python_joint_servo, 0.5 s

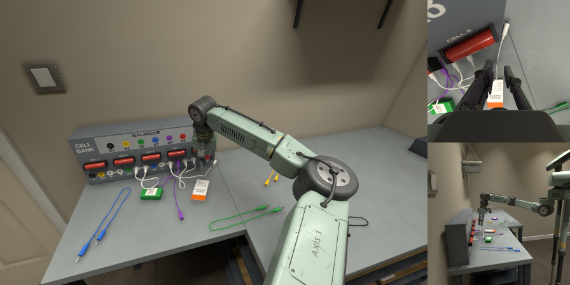R joints 25 99 -80 91 89 -94 60, 778 201 76, 21 3 -98, 12 -99 0, 22. Torso joints 566. Base. Camera 242 24 518, 82 23 -53, 27 -96 0
arm.servo_j([0.441, 1.729, -1.389, 1.593, 1.554, -1.641, 1.040])
arm.gripper.move(0.022)
torso.move(0.566)
base.move(0.000, 0.000, 0.000)

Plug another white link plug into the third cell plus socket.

arm.servo_j([0.425, 1.673, -1.454, 1.584, 1.495, -1.578, 1.041])
torso.move(0.567)
